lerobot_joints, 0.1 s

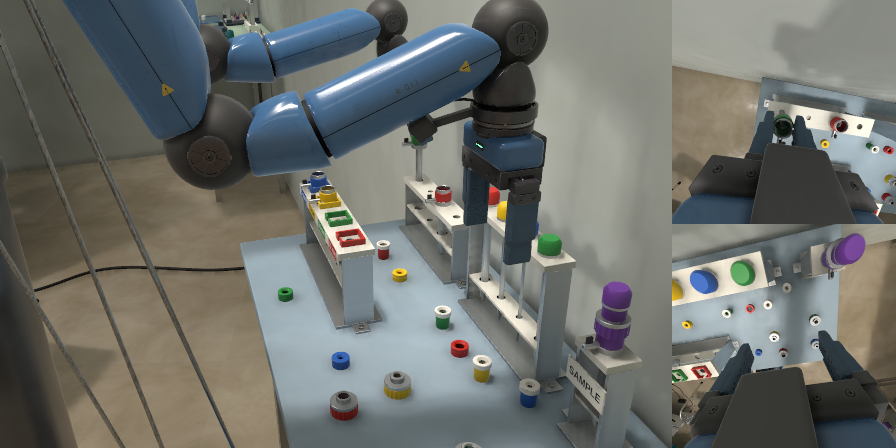R joints 8 16 97 0 -113 -8, 519 -276 248, 0 0 -100, 0 -100 0, 94. L joints 1 19 83 0 -85 -1, 618 226 206, 30 0 -95, 1 -100 0, 29. Torso joints 834. Base. Camera 192 -887 584, 20 88 -43, 97 -24 -4
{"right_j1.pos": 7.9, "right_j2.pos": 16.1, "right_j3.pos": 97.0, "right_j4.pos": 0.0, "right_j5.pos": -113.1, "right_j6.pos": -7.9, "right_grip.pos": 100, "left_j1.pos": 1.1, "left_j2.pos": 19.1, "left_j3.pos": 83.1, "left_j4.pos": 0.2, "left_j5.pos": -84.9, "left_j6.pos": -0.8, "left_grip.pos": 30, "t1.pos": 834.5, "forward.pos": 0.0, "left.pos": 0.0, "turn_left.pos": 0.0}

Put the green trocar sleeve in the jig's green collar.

{"right_j1.pos": 7.9, "right_j2.pos": 16.1, "right_j3.pos": 97.0, "right_j4.pos": 0.0, "right_j5.pos": -113.1, "right_j6.pos": -7.9, "right_grip.pos": 100, "left_j1.pos": 1.1, "left_j2.pos": 19.9, "left_j3.pos": 88.1, "left_j4.pos": 0.2, "left_j5.pos": -90.7, "left_j6.pos": -0.7, "left_grip.pos": 0, "t1.pos": 834.5, "forward.pos": 0.1, "left.pos": 0.1, "turn_left.pos": 0.0}
